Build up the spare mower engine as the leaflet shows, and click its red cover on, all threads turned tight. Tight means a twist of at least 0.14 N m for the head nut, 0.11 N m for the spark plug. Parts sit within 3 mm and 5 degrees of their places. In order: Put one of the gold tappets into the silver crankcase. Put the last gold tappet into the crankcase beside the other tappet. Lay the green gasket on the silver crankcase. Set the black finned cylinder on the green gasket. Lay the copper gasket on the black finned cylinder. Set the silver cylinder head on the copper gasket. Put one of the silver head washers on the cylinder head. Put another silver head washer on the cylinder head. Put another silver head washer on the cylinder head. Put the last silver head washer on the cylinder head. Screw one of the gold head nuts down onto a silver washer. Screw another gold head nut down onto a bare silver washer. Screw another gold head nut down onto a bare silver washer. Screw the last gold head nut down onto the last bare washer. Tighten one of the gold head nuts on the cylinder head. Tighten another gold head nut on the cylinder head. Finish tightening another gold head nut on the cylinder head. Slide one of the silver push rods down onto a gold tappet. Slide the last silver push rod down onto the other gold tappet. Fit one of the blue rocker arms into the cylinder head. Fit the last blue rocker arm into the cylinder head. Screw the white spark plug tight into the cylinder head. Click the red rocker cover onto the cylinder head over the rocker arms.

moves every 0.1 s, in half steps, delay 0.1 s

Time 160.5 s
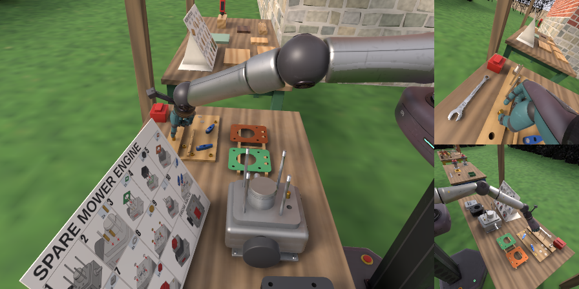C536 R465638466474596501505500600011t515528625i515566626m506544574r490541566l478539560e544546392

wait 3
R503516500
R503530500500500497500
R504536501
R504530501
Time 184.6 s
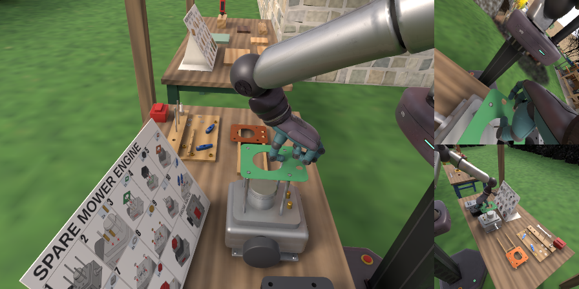C536 R545600379500600498600500495024t516520607i516574608m506544565r490542558l478541553e575502333

hold
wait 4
R503508502499502502500
R503520502
R503530502
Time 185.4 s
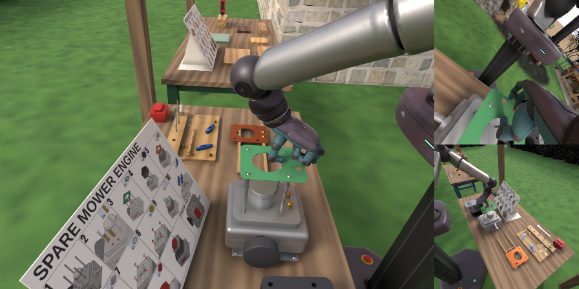C536 R545601379500600497600500495024t516520607i516574608m506544565r490542558l478541553e575503333

R503536502e487528494
R502538501
R502540501
R502540501
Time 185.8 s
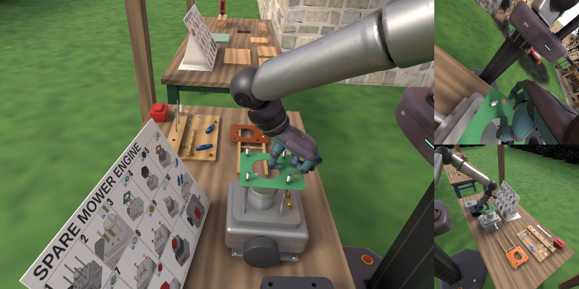C536 R545607379500600497600500494024t516520607i516574608m506544565r490542558l478541553e573506332

R503540502
R502538504
R502538504
R502532501
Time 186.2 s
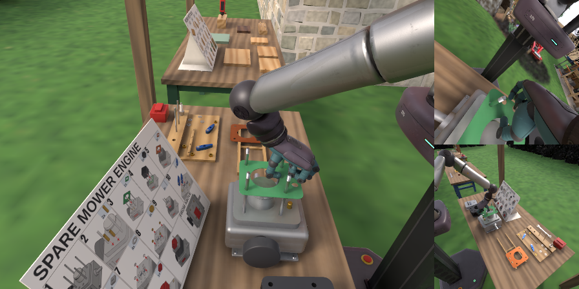C536 R545614380500600497600500494024t516520607i516574608m506544565r490542558l478541553e571510332

R502524501
hold
hold
hold
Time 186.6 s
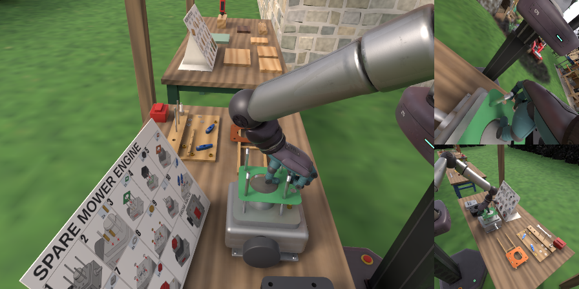C536 R545618380500600497600500494024t516520607i516574608m506544565r490542558l478541553e569513333

hold
Rt501501500i500499500
Rt500499500i500499500
Rt499498500i500502500
Rt499496502i499505500
Rt499494504i499507504m500500502r500500502l500500502
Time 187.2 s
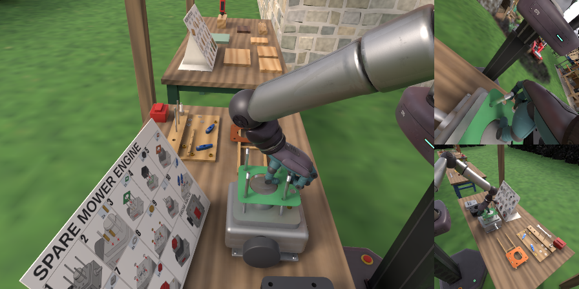C536 R545618380499600497600500494026t516518607i516575608m506544565r490542558l478541553e569513333

R502500501t499494505m500499505r500498503l500499504
Rt500497502m500500506r500497504
Rm500500506r500498504l500500503
R502496501t500498500r500500502l501500502
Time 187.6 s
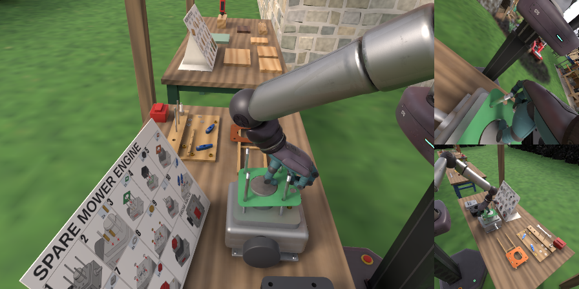C536 R545618380499600497600500494033t515514610i515581612m506543570r490540561l478540556e569513333

R502484501m500500503r500500502
R502460501t500498500r500500502l500500501
R503432502r500500502l500500501
R503406502t500501500e531448497
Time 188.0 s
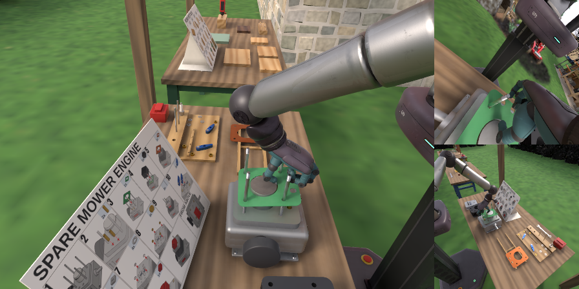C536 R545614379499600497600500494035t515512610i515581612m506544574r490539565l478540558e570512333

R503386502t500501500r500501501
R502386501l501499501
R502398501
R502424504
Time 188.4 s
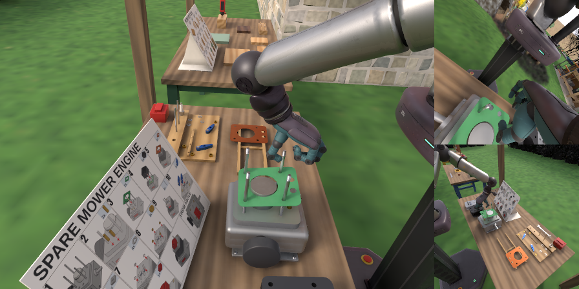C536 R545599379499600497600501494034t515513610i515581612m506544574r490540566l479539559e576502333

R503456502
R502480501
hold
hold
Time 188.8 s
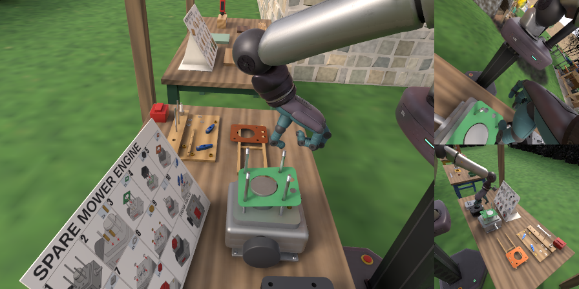C536 R545590380499600497600501494034t515513610i515581612m506544574r490540566l479539560e579496334

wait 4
Rt500499501i500501501
Rt501495506i499506507
Rt503487512i499515512
Rt499480512i500520510
Rt498481507i501516505
